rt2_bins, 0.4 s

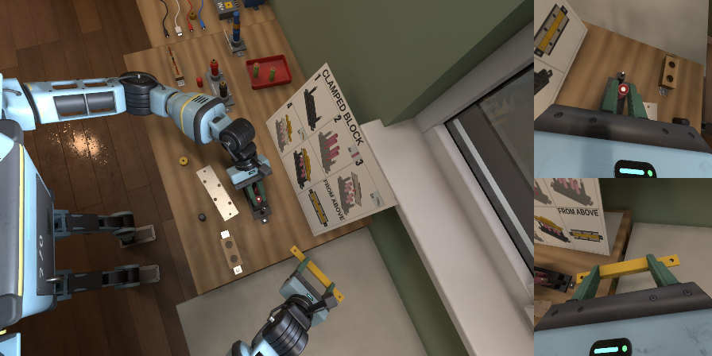R 722 -226 142, 63 41 -66, 54 -84 0, 79. L 616 10 93, 18 -66 -72, -96 -27 0, 17. Base. Camera 517 -154 919, 16 26 -95, 97 -21 11

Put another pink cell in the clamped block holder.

0 128 128 128 128 128 128 96 127 128 120 128 128 128 255 128 128 128
